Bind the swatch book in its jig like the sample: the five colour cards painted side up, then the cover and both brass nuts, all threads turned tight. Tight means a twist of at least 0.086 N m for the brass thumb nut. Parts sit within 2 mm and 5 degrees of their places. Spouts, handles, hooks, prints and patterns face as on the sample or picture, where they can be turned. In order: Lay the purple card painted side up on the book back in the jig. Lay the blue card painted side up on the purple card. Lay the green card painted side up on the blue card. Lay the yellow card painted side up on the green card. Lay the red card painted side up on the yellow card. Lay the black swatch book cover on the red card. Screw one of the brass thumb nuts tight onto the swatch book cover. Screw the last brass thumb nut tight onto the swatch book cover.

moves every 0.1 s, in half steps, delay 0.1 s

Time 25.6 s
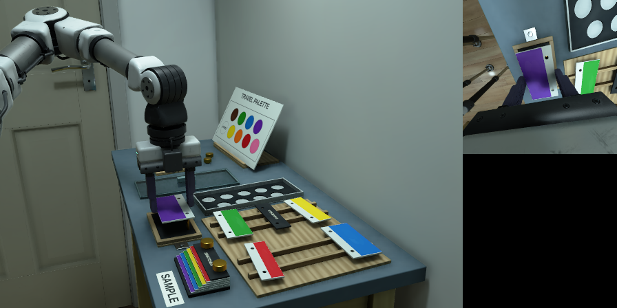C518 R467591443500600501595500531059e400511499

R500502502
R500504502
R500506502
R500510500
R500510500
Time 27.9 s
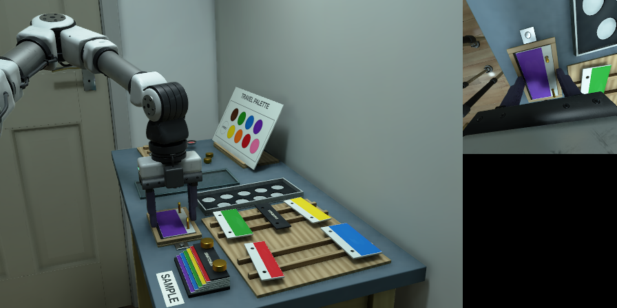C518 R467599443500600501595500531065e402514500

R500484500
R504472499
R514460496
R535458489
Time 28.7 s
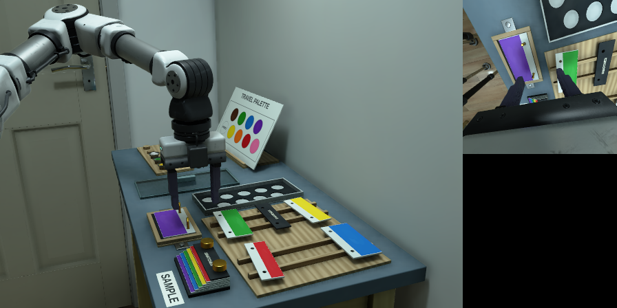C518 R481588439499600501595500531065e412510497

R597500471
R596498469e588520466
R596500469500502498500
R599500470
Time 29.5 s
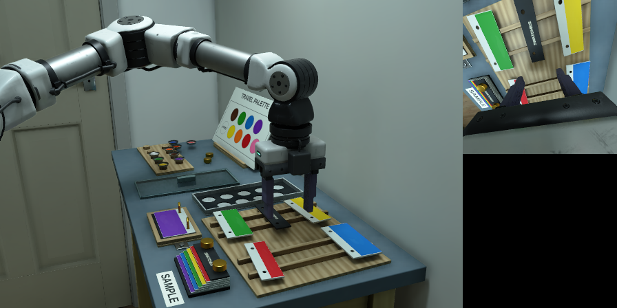C518 R523588426499600501595501530065e449516480

R595508471
R583514475
R564516482
R543518489
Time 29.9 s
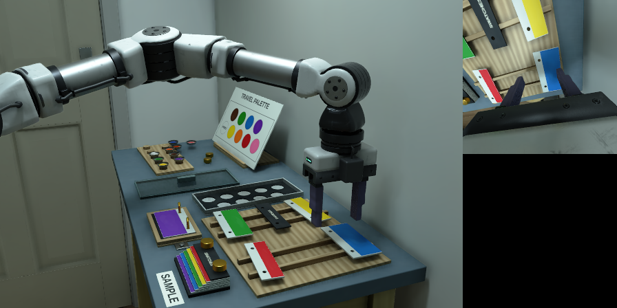C518 R543591420499600501596501529065e465522465

R523516494
R510510498
hold
hold
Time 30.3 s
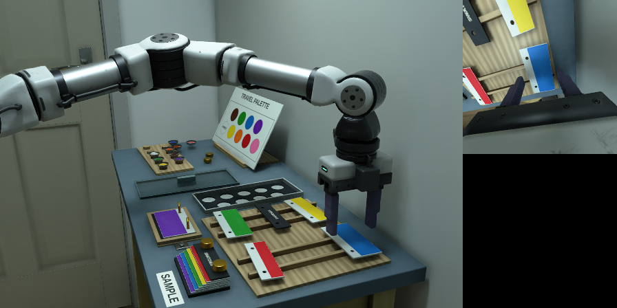C518 R546593419500600501596500529065e467524462

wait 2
R498512500
R498522500
R498522500
R500514500
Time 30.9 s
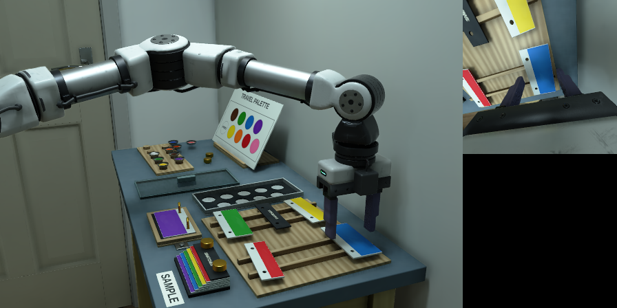C518 R546595420500600501596500529065e467525463

R500510500
R500508500
R500506500
hold
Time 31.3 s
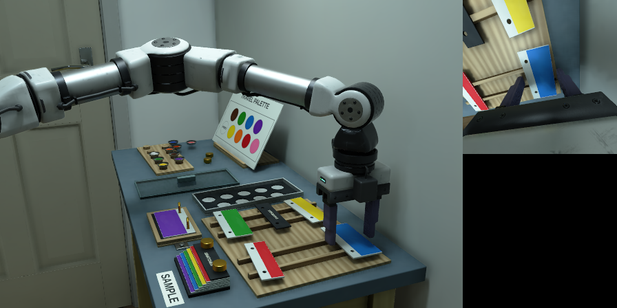C518 R546598420500600501596500529065e467526463

hold
hold
R500500500500500500483
hold
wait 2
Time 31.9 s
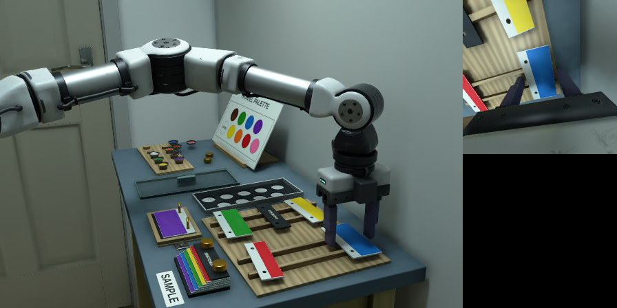C518 R546598420500600501596500529054e467526463

hold
hold
R500494500500500500492
R500486500
R492474503500510500500
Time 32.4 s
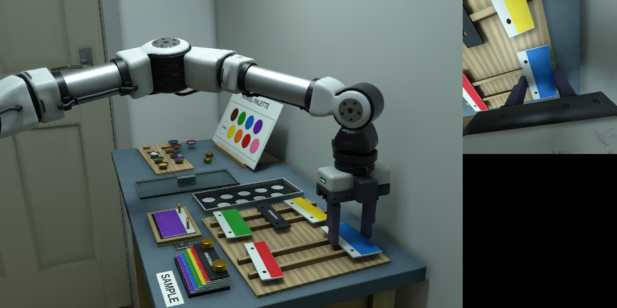C518 R546597420500600501596500529053e467525463

R481464507500524500500
R463462512500544500500
R444470517500564500500
R429482523500580502500
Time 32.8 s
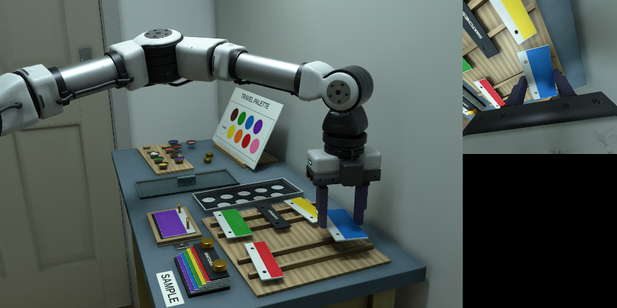C518 R538590422500600501600500498053e462521469

R421492527500590502500
R419498527500594502500
R417500525500596500500
R417502525500596500500e438510554
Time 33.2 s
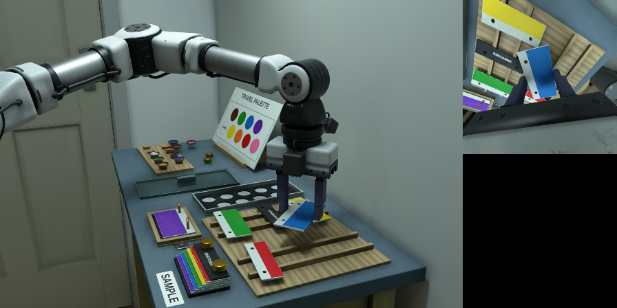C518 R523588427500600501582500442053e453520479

R417502525500596502500
R417502527500596502500
R419500527500596500500
R417500527500596500500
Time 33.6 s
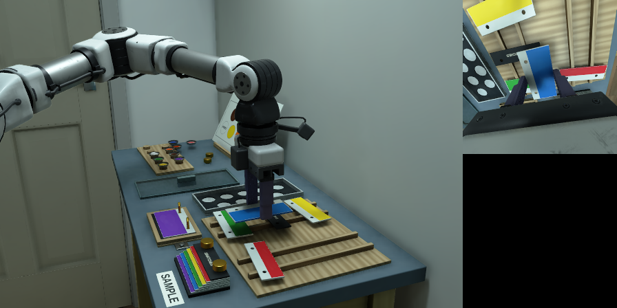C518 R505589432501600500524500403053e438521490

R417500525502596502500
R417502525502596502500
R419502525500596502500
R419502527500594502500
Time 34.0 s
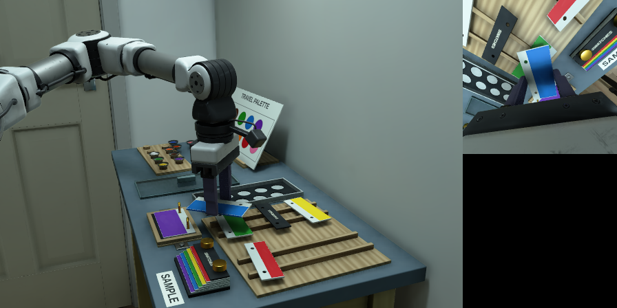C518 R487589437501600500455501411053e423523498

R421504525500592502500
R430506521500582502500
R446508517500564502500
R463508512500542502500
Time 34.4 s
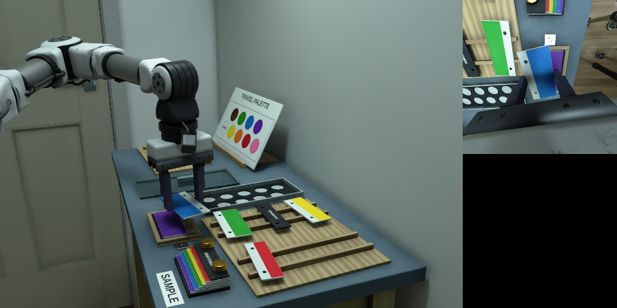C518 R470590443501600500409501459053e403527503

R481508507500522500500
R494506503500508500500
hold
R500500500
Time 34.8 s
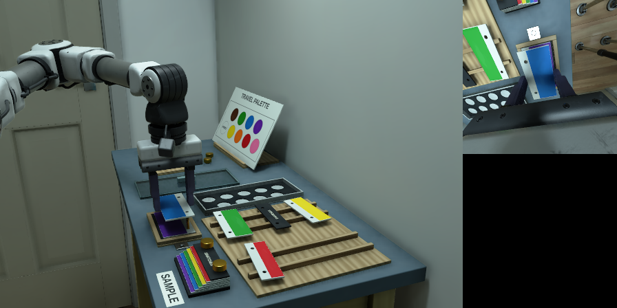C518 R468591443501600500405500469053e400528503

R500500500500500500500
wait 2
R500504498
R500508498500500502500
R500510500
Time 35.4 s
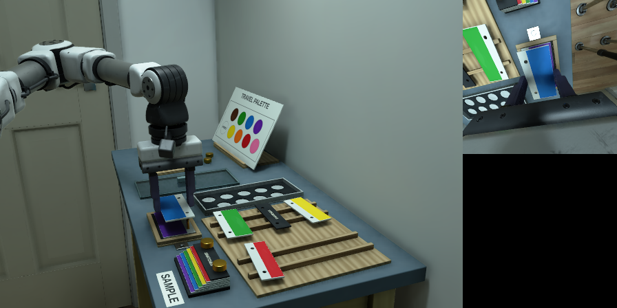C518 R468592443500600500405500469053e400528503

R500510500
R500510500
R500510500
R500510500
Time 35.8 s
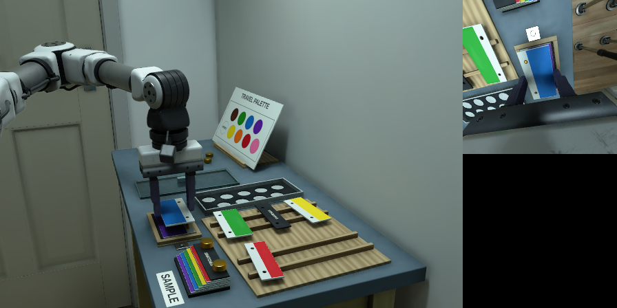C518 R468594443500600500405500469053e401529503

R500510500
R500510500
R500510500
R500510500
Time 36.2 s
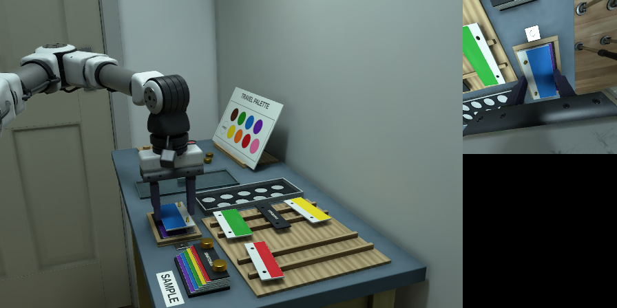C518 R468596443500600500405500469053e401530503

R500512500
R500512500
R500508500
hold
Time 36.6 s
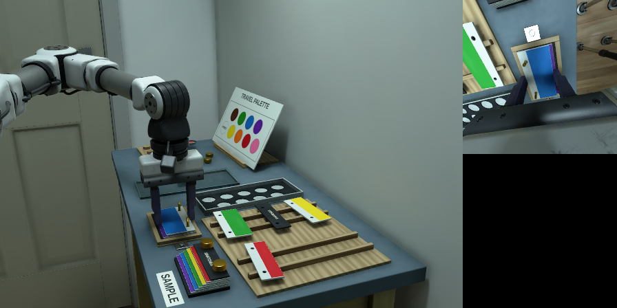C518 R468598443500600500405500469053e401531503

hold
hold
R500500500500500500510
R500500500500500500506
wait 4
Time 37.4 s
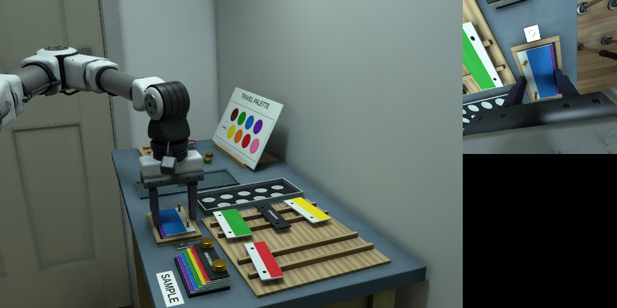C518 R468598443500600500405500469059e401531503

R500494500
R500486500
R506472499e504496499
R515460496e514488498
R535460492500502500500
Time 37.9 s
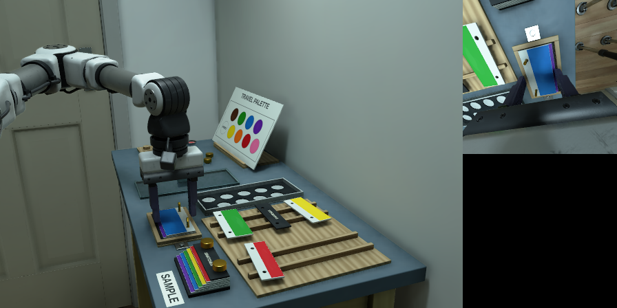C518 R468595443500600500405500469059e401530503

R557468489500504500500
R577482486500504500500
R588498482500504500500
R584510483500504500500
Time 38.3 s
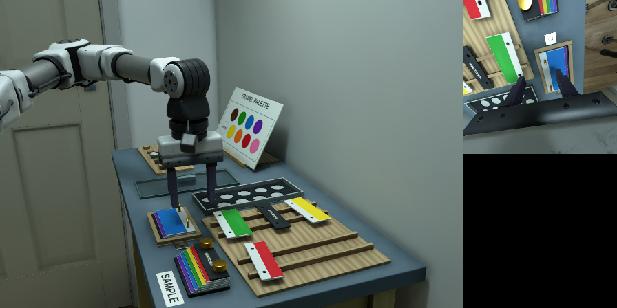C518 R482588441500600500404500471059e417527500

R569516485500504498500
R545518491
R524516496
R510510498
